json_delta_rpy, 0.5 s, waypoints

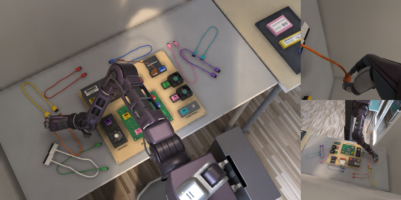R 396 -547 135, 35 -71 -61, 92 15 35, 10, tips 13 24 105, 13 56 106, 5 38 53, -9 35 47, -18 35 43. Base. Camera 294 87 1583, -20 -35 -92, -90 43 3

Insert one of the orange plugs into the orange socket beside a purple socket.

{"arm": {"position": {"x": -8.7, "y": 3.6, "z": 34.5}, "rotation": {"roll": -3.6, "pitch": -27.4, "yaw": -5.2}, "grip": 0.00, "thumb": {"thumb_x": 2.1, "thumb_y": 19.8, "thumb_z": -7.1}, "index": {"index_x": 3.6, "index_y": -21.0, "index_z": -8.0}, "middle": {"middle_x": 0.0, "middle_y": 0.1, "middle_z": 0.0}, "ring": {"ring_x": 0.0, "ring_y": 0.6, "ring_z": -0.1}, "little": {"little_x": 0.5, "little_y": -0.7, "little_z": 0.0}}, "base": {"forward": -0.1, "left": 0.1, "turn_left": 0.0}}
